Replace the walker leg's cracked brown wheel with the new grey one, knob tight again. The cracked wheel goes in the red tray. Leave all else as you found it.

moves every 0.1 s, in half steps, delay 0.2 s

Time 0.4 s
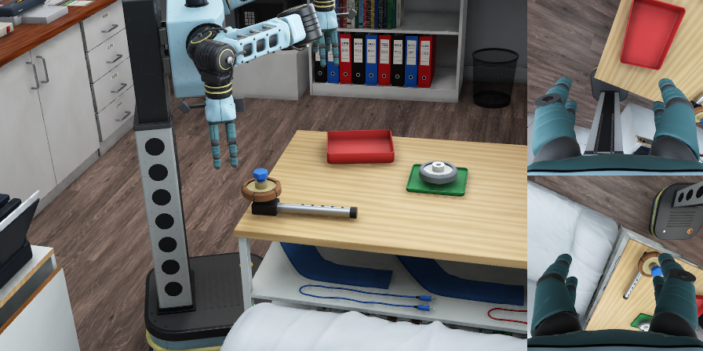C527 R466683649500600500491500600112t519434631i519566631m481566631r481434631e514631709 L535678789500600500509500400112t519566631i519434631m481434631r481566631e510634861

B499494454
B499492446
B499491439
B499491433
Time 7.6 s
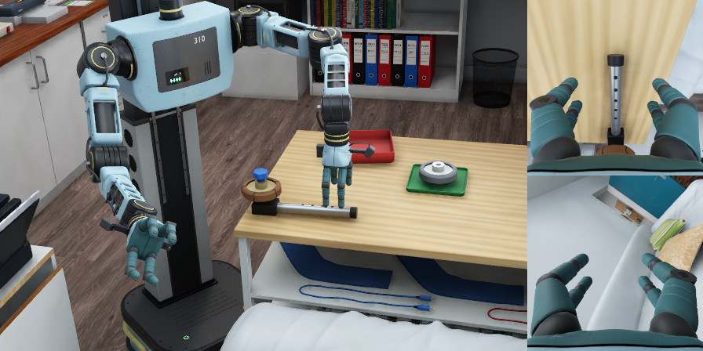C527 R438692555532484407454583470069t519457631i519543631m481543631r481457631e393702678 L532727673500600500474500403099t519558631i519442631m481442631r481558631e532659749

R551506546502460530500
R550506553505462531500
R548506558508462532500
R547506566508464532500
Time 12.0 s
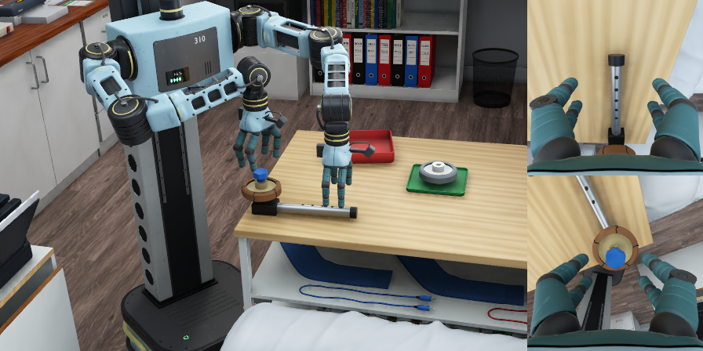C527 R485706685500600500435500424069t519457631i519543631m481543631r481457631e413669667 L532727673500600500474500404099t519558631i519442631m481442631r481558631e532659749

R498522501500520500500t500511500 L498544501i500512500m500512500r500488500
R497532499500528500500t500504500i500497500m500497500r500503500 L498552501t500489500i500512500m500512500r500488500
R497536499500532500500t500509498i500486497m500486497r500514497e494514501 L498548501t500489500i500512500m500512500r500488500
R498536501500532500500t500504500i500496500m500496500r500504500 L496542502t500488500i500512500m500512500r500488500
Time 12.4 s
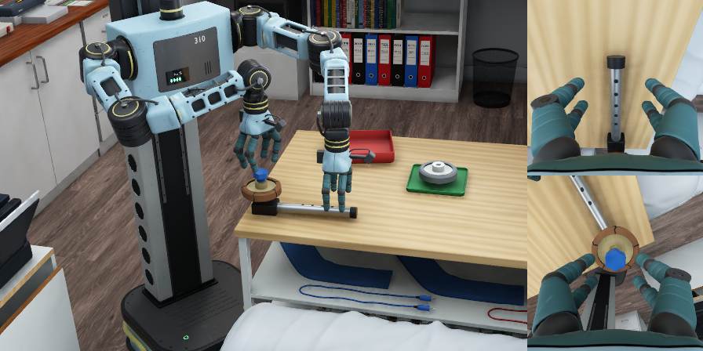C527 R485710685500600500428500431050t519467631i519533631m481533631r481467631e413671667 L532733673500600500474500403075t519546631i519454631m481454631r481546631e531662748

R499530503500526500500t500511498i500484497m500484497r500516497 L497524504t500489500i500512500m500512500r500488500
R499522503500518500500t500500501i500500501m500500501r500500501 L497512504t500488500i500512500m500512500r500488500
R498510501499510498500i500503501m500503501r500497501 Lt500488500i500512500m500512500r500488500
Rt500496501i500506501m500506501r500494501 Lt500488500i500512500m500512500r500488500
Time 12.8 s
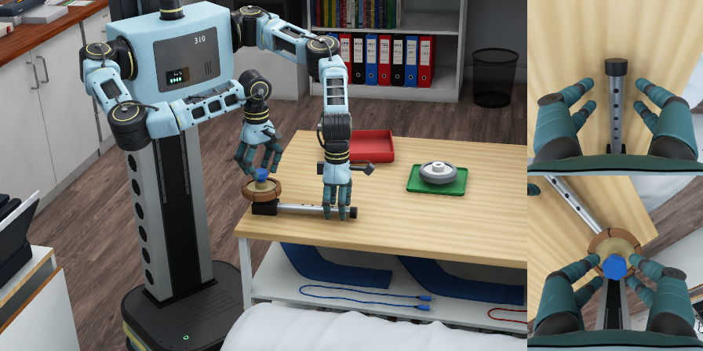C527 R485716685500600500417500444031t519475630i519522630m481522630r481478630e412673668 L532739673500600500474500404048t519532631i519467631m481467631r481533631e530665748

R498500501 Lt500488500i500512500m500512500r500488500
R498500501500500500500 Lt500494500i500508500m500511500r500489500
Lt500499500i500506500m500506500r500495500
Lt500495498i500506498m500505498r500495498
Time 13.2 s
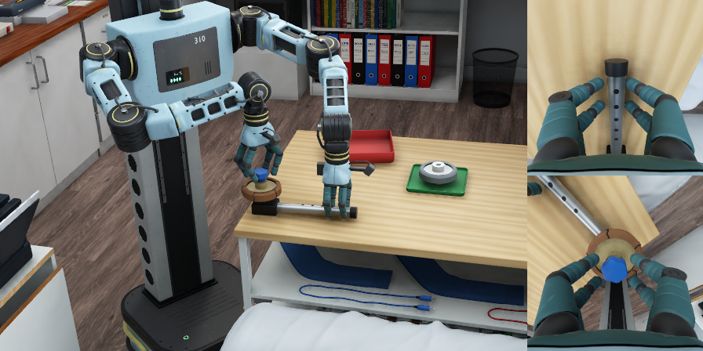C527 R485716685500600500416500445040t519471631i519528631m481528631r481472631e412673668 L532739673500600500474500404024t519519632i519479631m481479631r481521631e530665748

Lt500487495i500517493m500516493r500484493
Lt500481492i500527487m500526487r500473487
Lt500482492i500527487m500526487r500473487
Lt500482492i500527487m500526487
Li500527486r500473487
Li500528486m500527487
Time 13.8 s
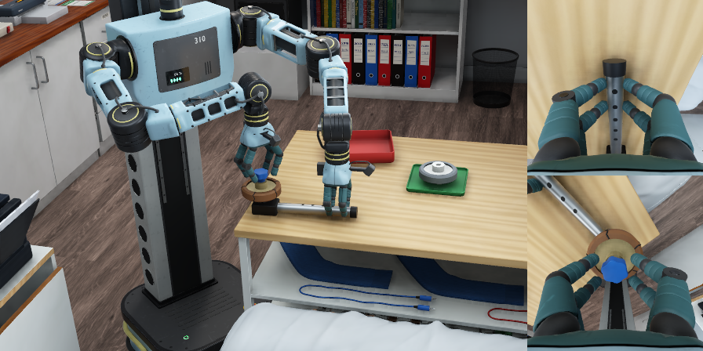C527 R485716685500600500416500445041t519471631i519528631m481528631r481472631e412673668 L532739673500600500474500403018t519516630i519482631m481483630r481517631e530665748

Lt500482492r500473486
Rt500506500i500494500m500494500r500506500
Rt500512500i500488500m500488500r500512500
R499498503500498500500t500512500
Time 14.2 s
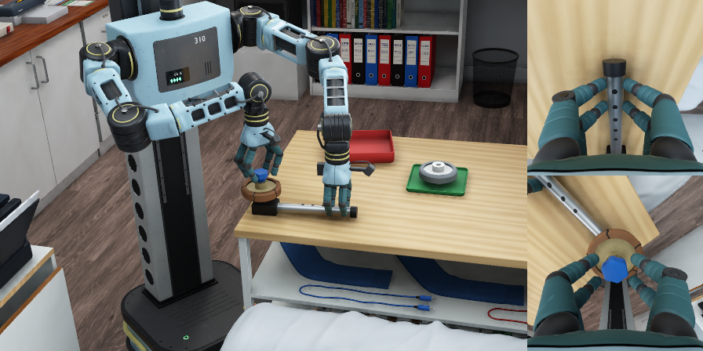C527 R485716685500600500416500445041t519471631i519528631m481528631r481472631e412673668 L532739673500600500474500403018t519516630i519482631m481483630r481517631e530665748

Rt500512500i500488500m500488500r500512500
Rt500504499i500495499m500495499r500505499
R498500501500498500500t500508496i500486495m500488495r500512495
R498502501500494500500t500512494i500481491m500484492r500516492
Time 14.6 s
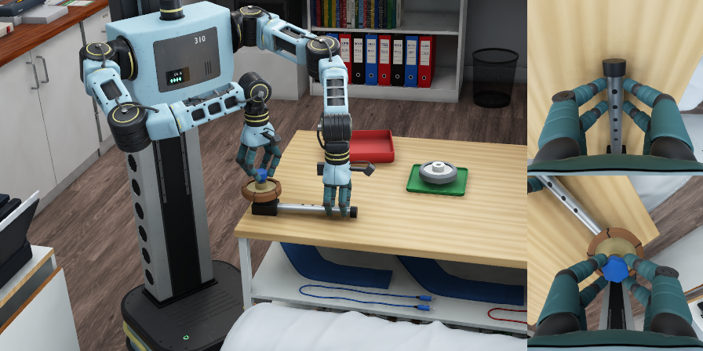C527 R485716685500600500417500445018t519484632i519518632m481516631r481484631e412673668 L532739673500600500474500403018t519516630i519482631m481483630r481517631e530665748

R498500501500480500500t500514494i500479490m500482492r500517492
R499498503500464500500t500512495m500484493
R499498503500444500500t499512494i500479490m500484492r500516492
R499498503500426500500t499514494i500476488m500483491r500518491
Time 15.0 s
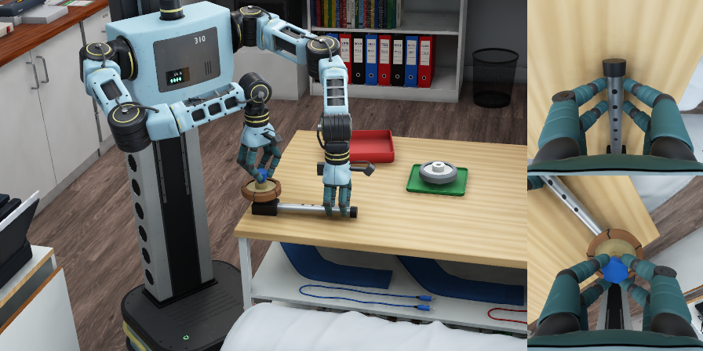C527 R485716685500600500419500441013t519486630i519515630m481512629r481488629e412673668 L532739673500600500474500403018t519516630i519482631m481483630r481517630e530665748

R499498503500402500500t499515493i500473486m500482490r500521489
R498498501500380500500t499516493i500472484m500481490r500522488e500484496
R498498501500366500500
R498498501502362499500r500520488 Li500529485m500527486
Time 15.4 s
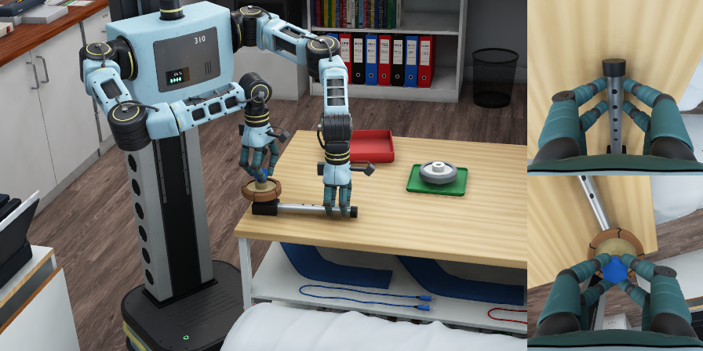C527 R485716685500600500449500414011t520487629i519515630m481509628r481490628e412672667 L532739673500600500474500403018t519516630i519482631m481483630r481517630e530665748

R498498501502362499500i500473486m500479488r500521488e500482496
R498498501500362500500
R499498503500360500500
R499498503500360500500
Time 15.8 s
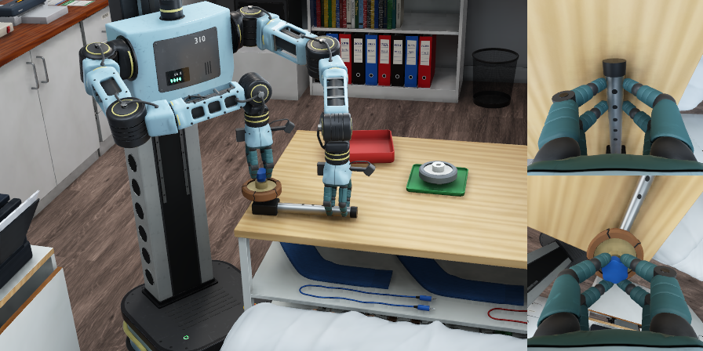C527 R485716685500600500526500404011t520488629i519514630m481509628r481491628e411670667 L532739673500600500474500403018t519516630i519482631m481483630r481517630e530665748

R499498503500360500500
R498498501500362500500e501486497
R498498501500362500500
R496498502500362500500
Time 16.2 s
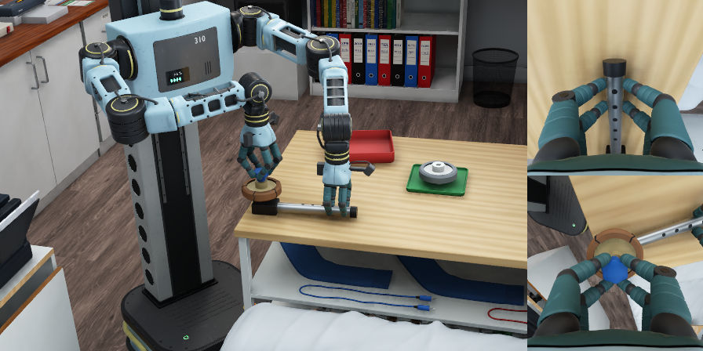C527 R485716685500600500589500455011t520488629i519514630m481509628r481491628e411668666 L532739673500600500474500404018t519516630i519482631m481483630r481517630e530665748

R497498504501360502500
R497498504501360502500
R497498504500360500500e502488499
R496498502500362500500 L501498502
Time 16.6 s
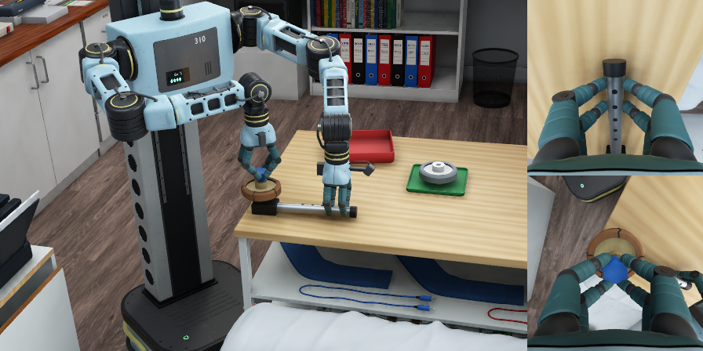C527 R485716685500600500589500545011t520488629i519515630m481509628r481491628e411665666 L532739673500600500474500404018t519516630i519482631m481483630r481517630e530665748

R496498502500362500500
R496498502500362500500
R496498502500360500500
R496498502500360500500e502488499
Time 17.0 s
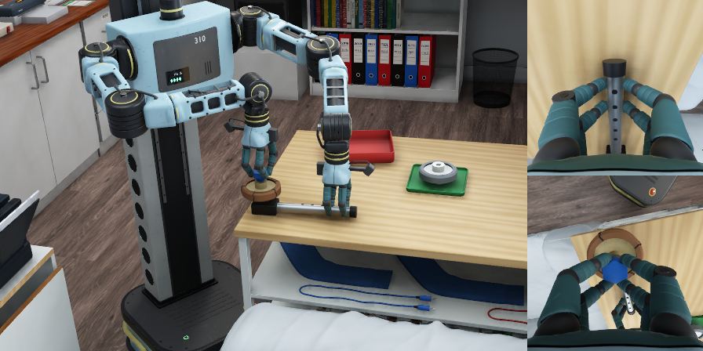C527 R486716685500600500537500593011t520488629i519514630m481509628r481491628e411664665 L532739673500600500474500404018t519516630i519482631m481483630r481517630e530665748

R497498504500360500500
R497496504500362500500
R497498504500362500500
R496498502500362500500
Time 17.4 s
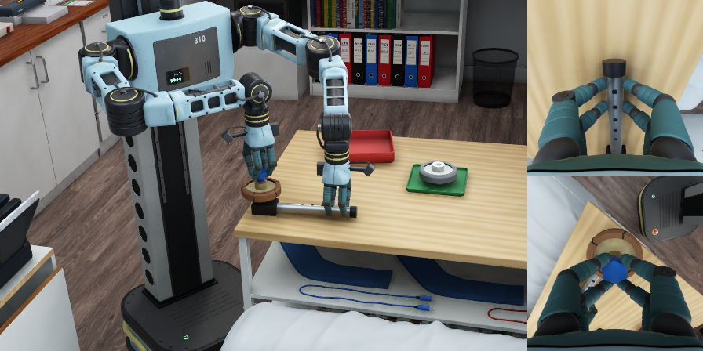C527 R486716685500600500456500590010t520488629i519514630m481509628r481490628e411662665 L532739673500600500474500403018t519516630i519482631m481483630r481517630e530665748

R496496502500360500500e502488499
R496496502500368500500
R498496501500406500500
hold
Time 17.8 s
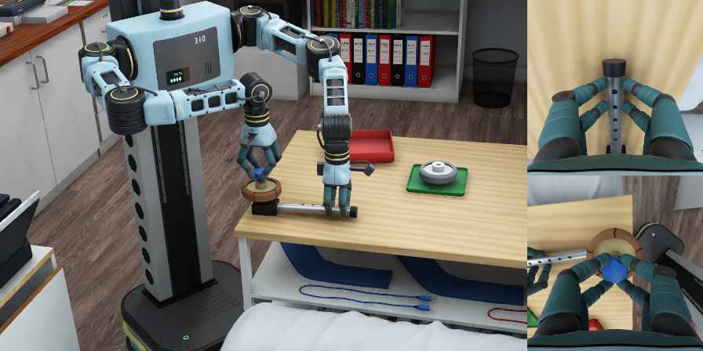C527 R485716685500600500402500518011t520488629i519514630m481509628r481490628e412661665 L532739673500600500474500403018t519516630i519482631m481483630r481517630e530665748

hold
Rt498510495i500481491m500487493r500513493
Rt498510496i500482492m500488494r500513494
hold
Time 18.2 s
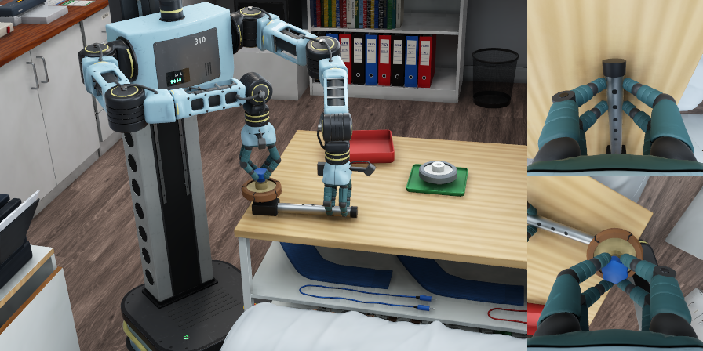C527 R485716685500600500401500487011t520488629i519514630m481509628r481491628e412660665 L533739673500600500474500403018t519516630i519482631m481483630r481517630e530665748

R496498502
Rt499505498i500490496m500493497r500507497
R496496502t500500499i500500499m500499500r500500499
R498496501500526500500t500498500i500502500m500502500r500498500
R498496501500570500500t500497500i500504500m500504500r500496500
R499496503499610498500t499490500i500511500m500513500r500488501
R499496503500630500500t499487501i500513501m500517502r500484502
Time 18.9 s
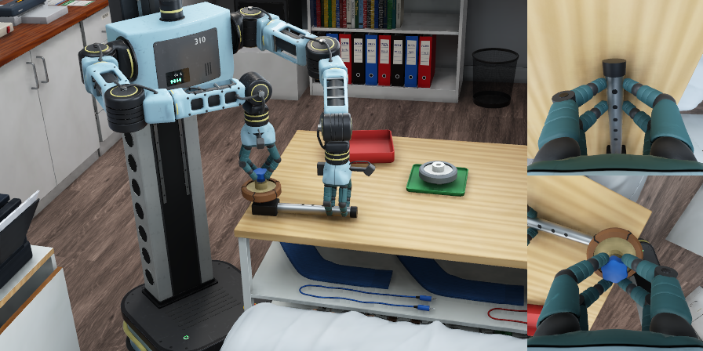C527 R485716685500600500400500502017t520484630i519517630m481512629r481488629e411661665 L532739673500600500474500403018t519516630i519482631m481483630r481517630e530665748

R498498501500636500500t498489501i500510501r500482502e501506502
R498500501500638500500t499495501i500504501m500507502r500491502
R498500501500640500500t499500501r500497501
R496500502500640500500t500501500e503502501
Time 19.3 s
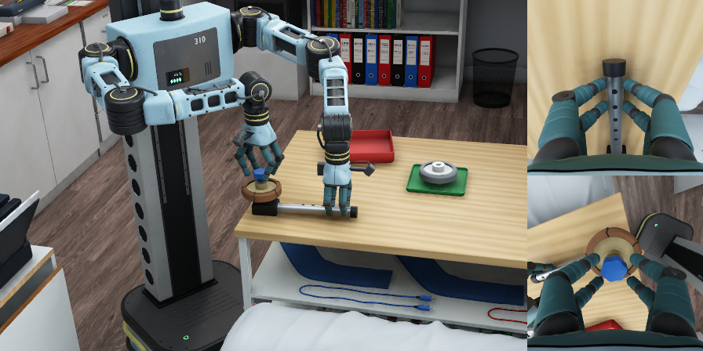C527 R485716685500600500432500573041t519471631i519528631m481527631r481471631e411662665 L532739673500600500474500403018t519516630i519482631m481483630r481517630e530665747

R497498504500638500500
R499498503500638500500r500501500
R498498501500638500500 Li500530484r500472486
R498500501500638500500
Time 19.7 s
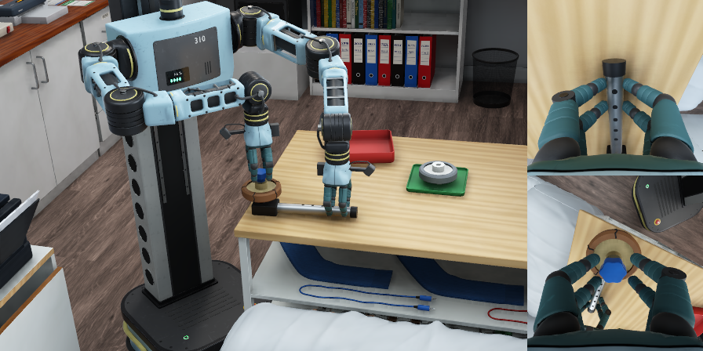C527 R485716685500600500508500600039t519472631i519528631m481527631r481472631e411663665 L532739673500600500474500403018t519516630i519482631m481483630r481517630e530665748

R498500501500638500500
R498500501500638500500e504508503
R499498503500638500500
R499498503500638500500
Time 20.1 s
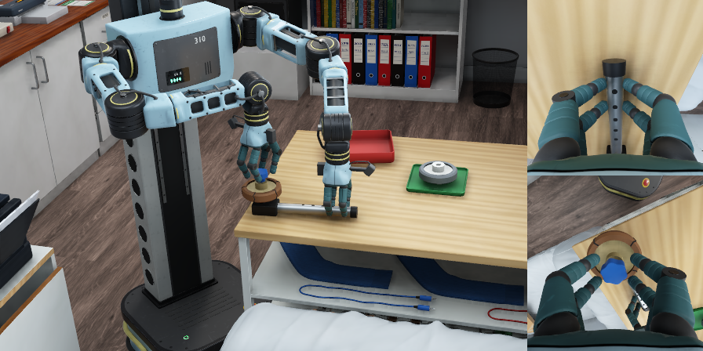C527 R485716685500600500572500569039t519472631i519528631m481527631r481472631e411664665 L532739673500600500474500403018t519516630i519482631m481483630r481517630e530665748

R497498504500638500500
R496498502500638500500e501508502
R496498502500638500500
R498500501499638498500
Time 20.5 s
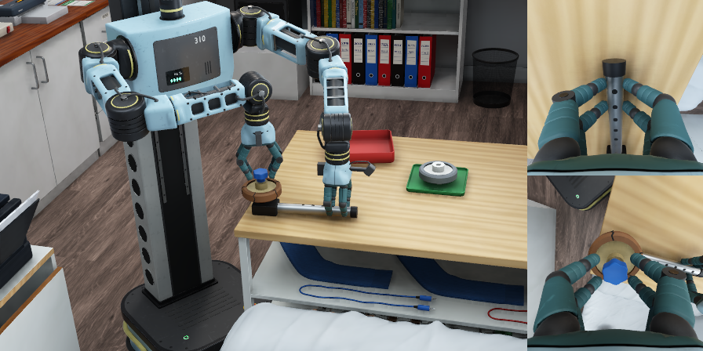C527 R485716685500600500599500483039t519472631i519528631m481527631r481472631e411666666 L532739673500600500474500403018t519516630i519482631m481483630r481517630e530665748

R498500501500640500500
R498500501500640500500e504508503
R498498501500638500500
R498498501498638501500
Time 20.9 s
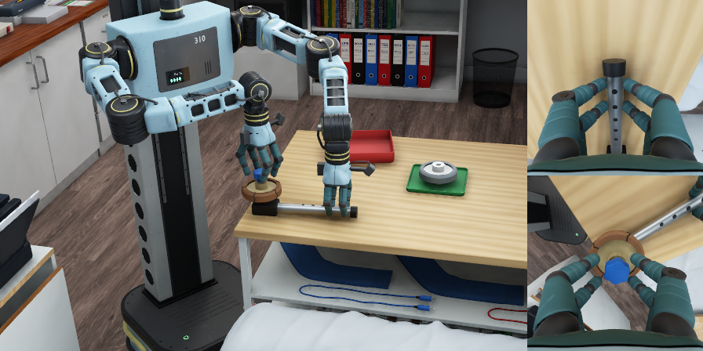C527 R485716685500600500554500416039t519472631i519528631m481527631r481472631e411668666 L532739673500600500474500403018t519516630i519482631m481483630r481517630e530665748

R499498503498638501500
R499500503498638501500
R497500504499638498500e499512503
R496500502499638498500
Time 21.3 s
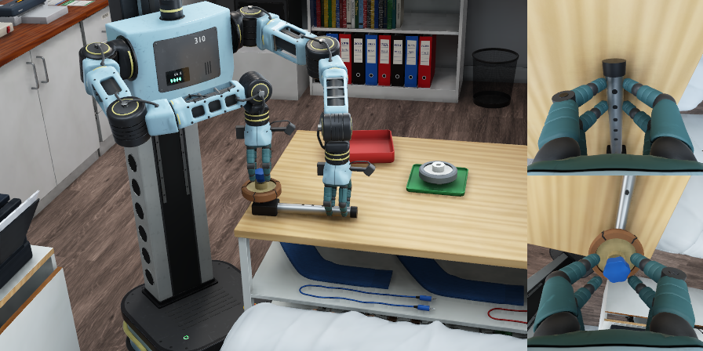C527 R485716685499600500484500401039t519472631i519528631m481527631r481472631e412670667 L532739673500600500474500403018t519516630i519482631m481483630r481517630e530665748

R498498501499614498500
R498498501500570500500
hold
hold
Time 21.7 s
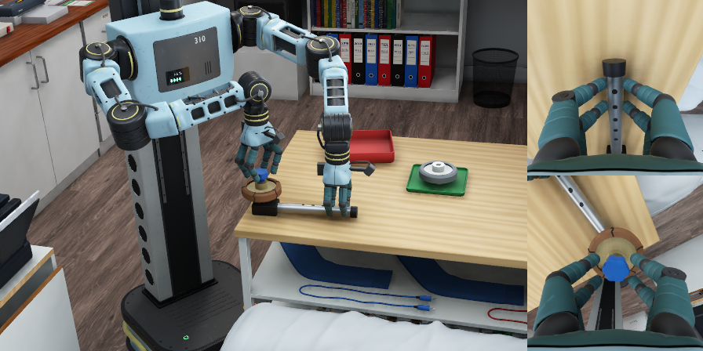C527 R485716685500600500421500439039t519472631i519528631m481527631r481472631e412672667 L532739673500600500474500403018t519516630i519482631m481483630r481517630e530665748

hold
hold
R498498501t500511500i500488500m500487500r500512500
R497498499500498500500
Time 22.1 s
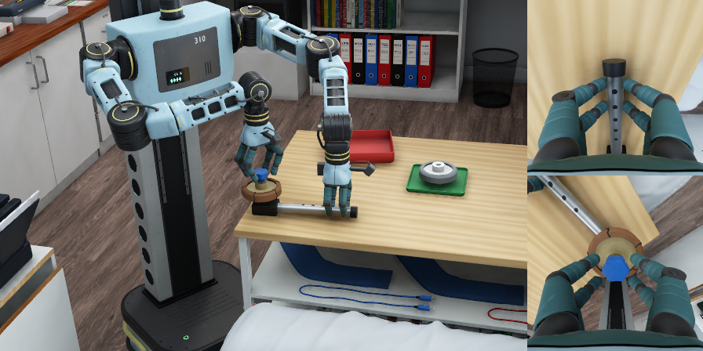C527 R485716685500600500417500444039t519472631i519528631m481527631r481472631e412673667 L532739673500600500474500403018t519516630i519482631m481483630r481517630e530665748

Rt500512500i500487500m500487500r500512500
R497500499500496500500t500505500i500494499r500506499
Rt500499500i500499500r500505500
R498502501500490500500t500507497i500488495m500489495r500510496
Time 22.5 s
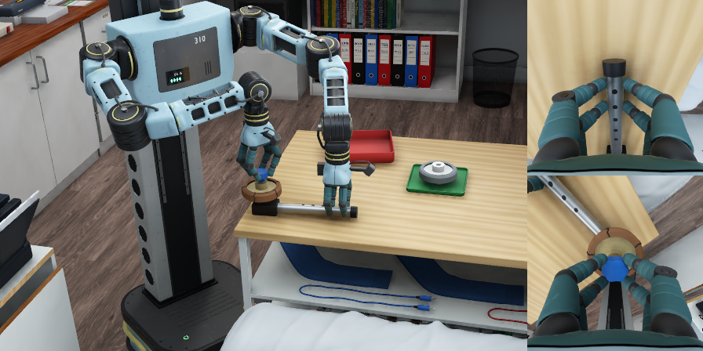C527 R485716684500600500417500444018t519483631i519517632m481514632r481484631e412672667 L532739673500600500474500403018t519516630i519482631m481483630r481517630e530665748

R499502503500452500500t500514494i500479490m500480490r500519491
R499500503500408500500t500516494i500476489m500479489r500520490
R499498503500376500500
R498498501500366500500t499514494i500476489m500481490r500518491e500482496
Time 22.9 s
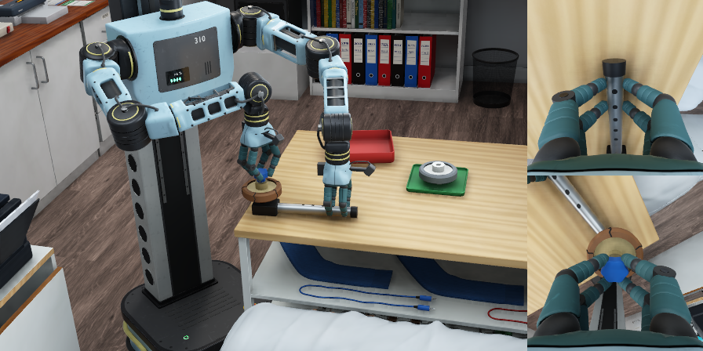C527 R485716684500600500434500425013t519485630i519515630m481510630r481489629e412672667 L533739673500600500474500403018t519516630i519482631m481483630r481517630e530665748

R498498501500364500500t499516493i500473487m500478488r500521489
R498498501500362500500t499518492i500471484m500475486r500523487
R499498503500362500500t499519491i500470483m500474485r500524486
R499498503500362500500m500475485e501486497
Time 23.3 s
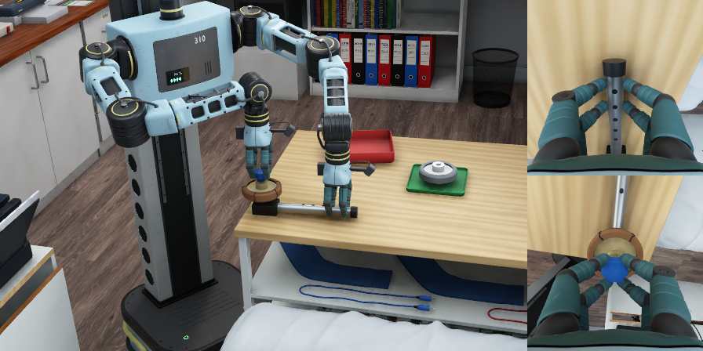C527 R485716684500600499508500400012t519486630i519514630m481510630r481489629e411669666 L532739673500600500474500403018t519516630i519482631m481483630r481517630e530665748

R499498503500362500500
R498498501500360500500
R498498501501360502500
R498498501501362502500e504484498
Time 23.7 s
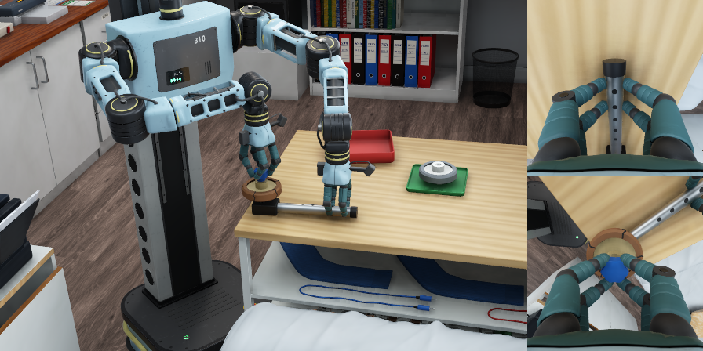C527 R485716684500600499579499439012t519486630i519514630m481509630r481490629e411667666 L532739673500600500474500403018t519516630i519482631m481483630r481517630e530665748

R497498504501362502500
R497498504500362500500
R496498502500362500500
R496498502500362500500
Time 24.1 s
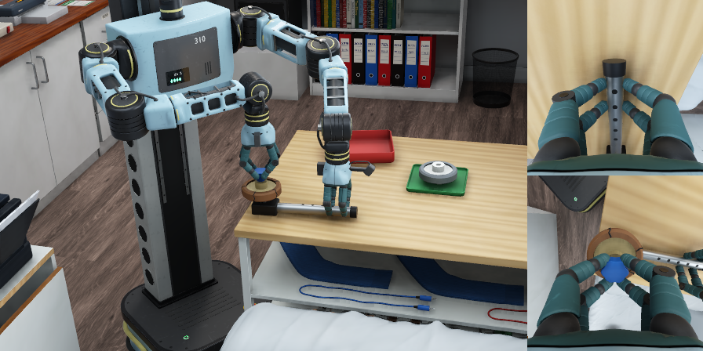C527 R486716684500600500599500517012t519486630i519514630m481509630r481490629e411665666 L532739673500600500474500403018t519516630i519482631m481483630r481517630e530665748

R496498502500362500500e502488499
R496498502500360500500
R496498502500360500500
R496498502500362500500
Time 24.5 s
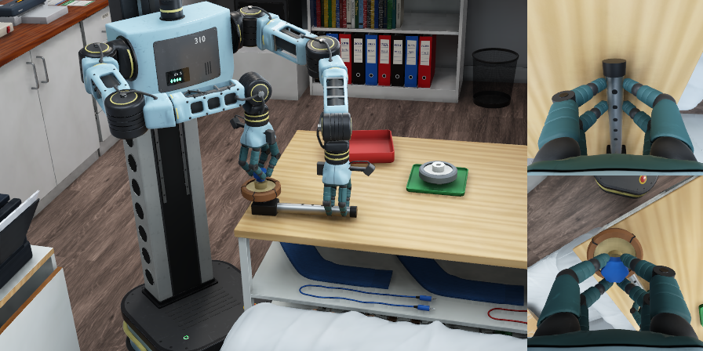C527 R486716684500600500554500584012t519486630i519514630m481509630r481490629e411663665 L532739673500600500474500403018t519516630i519482631m481483630r481517630e530665748

R497498504498362501500
R497498504498362501500
R497498504500362500500e502486499
R496498502500362500500m501476486
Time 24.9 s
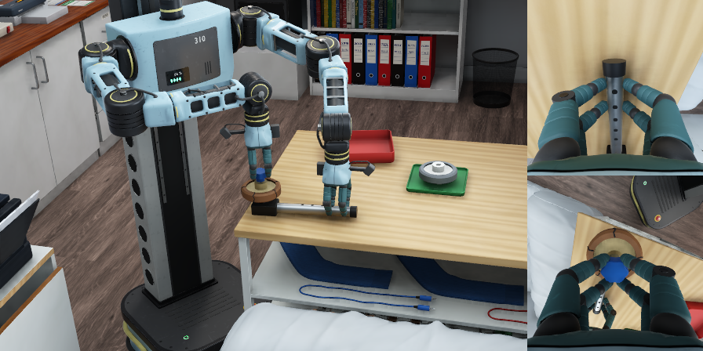C527 R486716684500600500484500599012t519486630i519514630m481509630r481490629e411663665 L532739673500600500474500403018t519516630i519482631m481483630r481517630e530665748

R496498502500362500500
R496498502500360500500
R496498502500360500500
R498498501500368500500
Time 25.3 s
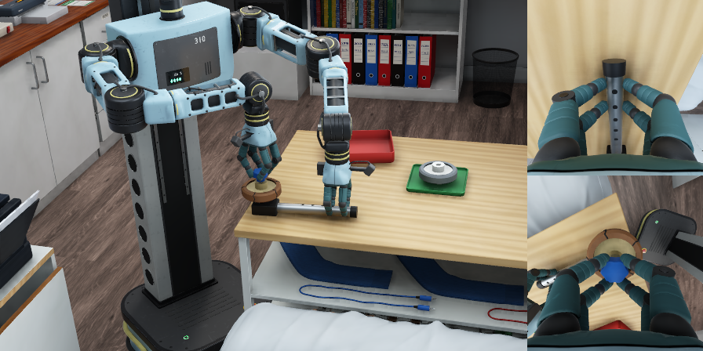C527 R485716685500600500417500555012t519486630i519514630m481509630r481490629e411661665 L532739673500600500474500403018t519516630i519482631m481483630r481517630e530665748

R498498501500408500500
R498498501500452500500 Lt500483493i500530483
hold
Rt499514494i501477489m501484492r501516493
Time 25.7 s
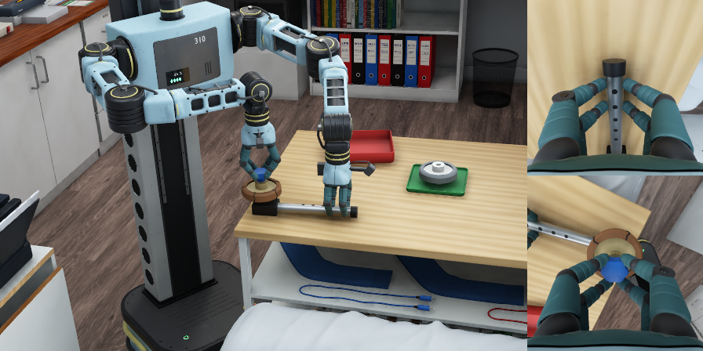C527 R485716684499600500401499487012t519486630i519514630m481509630r481490629e412661665 L533739673500600500474500403018t519516630i519482631m481483630r481517630e530665748

Rt499513494i501478489r501515493
Rt499510496i501483493m501488495r501511495
R498496501t500504499i500494498m500496498r500504498
R498496501500510500500t500499500i500501500m500501500r500499500
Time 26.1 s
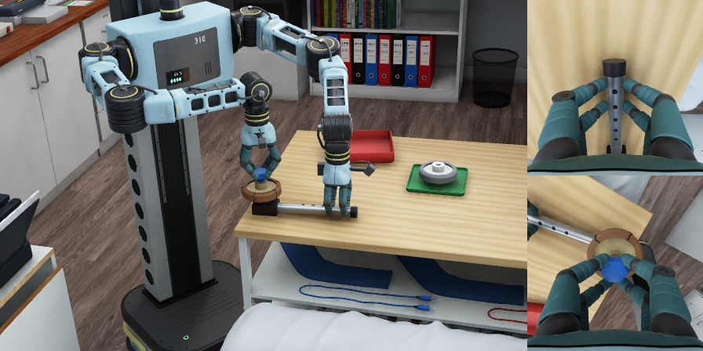C527 R485716685500600500401500486013t519486630i519514630m481510630r481489629e411661665 L533739673500600500474500403018t519516630i519483630m481483630r481517630e530665748

R498496501499548498500t500497500i500503500m500503500r500497500e500498500
R498496501499592498500t500495500i500504500m500504500r500496500
R498498501499624498500t499487500i500512500m500516500r500485501
R498498501500636500500t499487501i500513500m500518500r500482501e503500501
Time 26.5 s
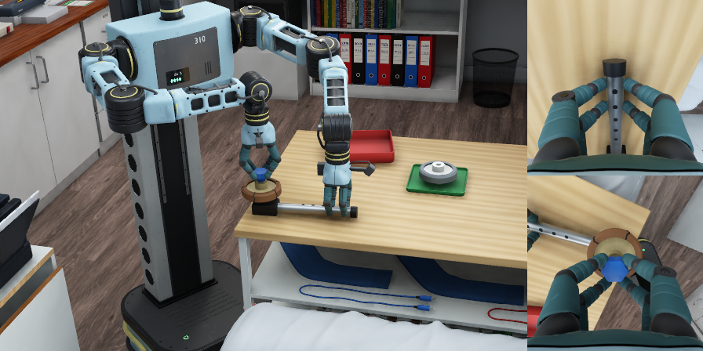C527 R485715684500600500400500510020t520482630i519518631m481513630r481487630e411661665 L532739673500600500474500403018t519516630i519483630m481483630r481517631e530665747

R498500501500638500500t499493501i500509500m500514500r500482501
R498498501500638500500i500503500m500505500r500493500
R497498504500638500500r500500501
R497498504500640500500t500501500i500499500r500503500
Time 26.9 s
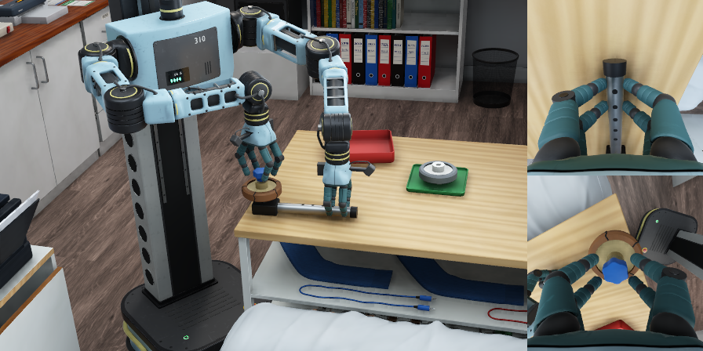C527 R485715684500600500431500573041t519471631i519528631m481529631r481470631e411661665 L532739673500600500474500403017t519516630i519483630m481483630r481517630e530665748

R498500501500640500500e501508502
R498500501500640500500
R498500501500638500500r500501500
R499500503500638500500e501508502
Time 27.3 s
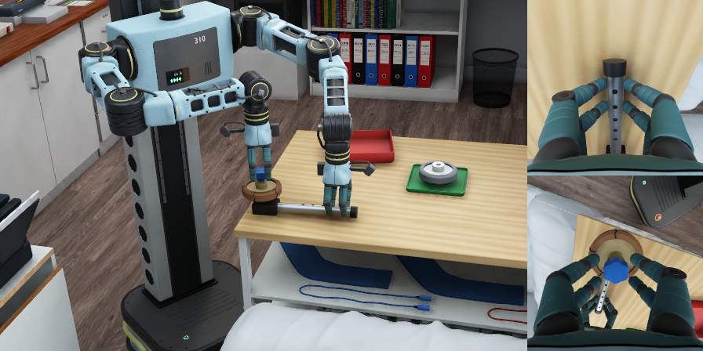C527 R485715684500600500518500598040t518472631i519528631m481528631r481472631e411663665 L532739673500600500474500404017t519516630i519483630m481483630r481517630e530665748

R498498501500638500500
R498498501500638500500
R496498502499638498500e500504500
R496500502499638498500
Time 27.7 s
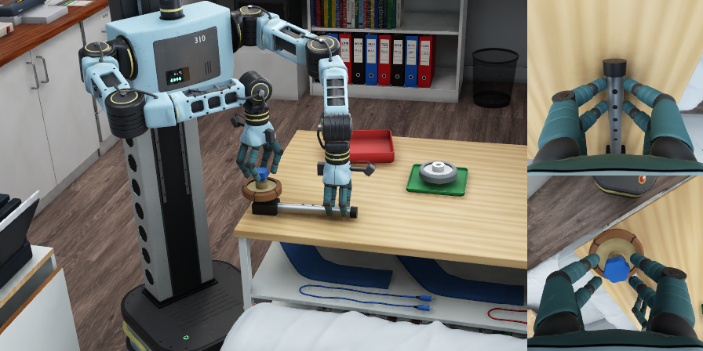C527 R485715684500600500579500561039t518472631i519528631m481528631r481472631e411664665 L532739673500600500474500404017t519516630i519483630m481483630r481517630e530665748

R498500501500640500500
R498498501500640500500
R499498503500640500500
R499498503500638500500e501506502
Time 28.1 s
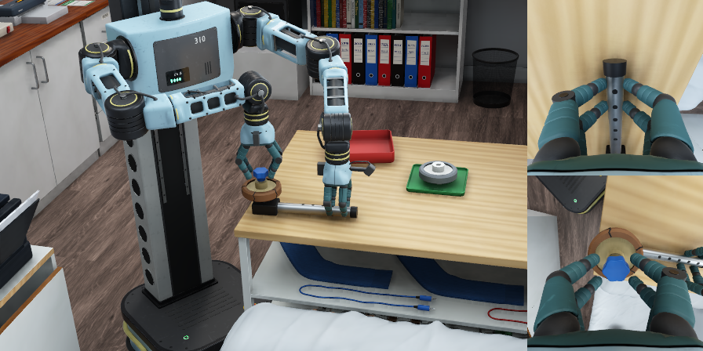C527 R485715684500600500599500483039t518472631i519528631m481528631r481473631e411665665 L532739673500600500474500404017t519516630i519483630m481483630r481517630e530665748

R499500503499638498500
R496500502500638500500
R496500502500638500500
R498498501500638500500
